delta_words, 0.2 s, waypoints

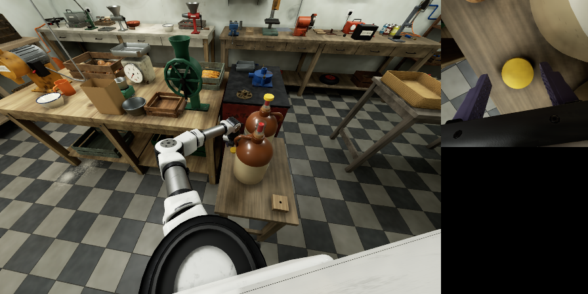R 83 710 607, 10 98 19, 92 -2 -38, 66. Base. Camera 747, 0 76 65, 100 0 0

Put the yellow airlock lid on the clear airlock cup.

R right 1 down 8 near 3 B500500500
